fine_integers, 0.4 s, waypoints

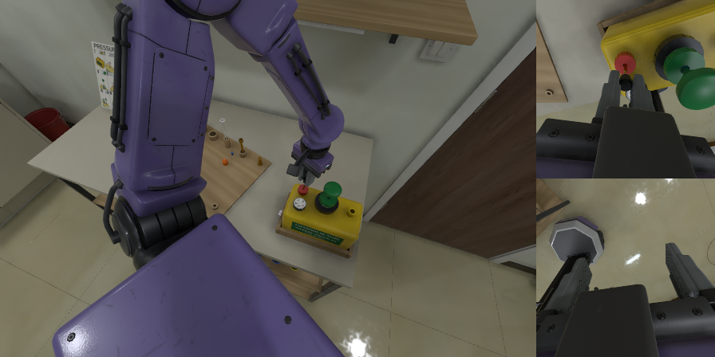R 416 -569 465, 0 0 -100, 0 -100 0, 94. L 415 242 227, 0 0 -100, -1 -100 0, 17. Base. Head 48 56. Camera 98 53 747, 37 42 -83, 74 -67 0
41621,-56854,46494,31410,12,8,9400,41470,24154,22669,31384,-185,-32,1665,0,0,0,8393,9766

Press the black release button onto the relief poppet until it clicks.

41623,-56866,46488,31411,14,6,9400,41390,24070,21558,31387,-182,-12,1128,-5,-1,3,8389,9765
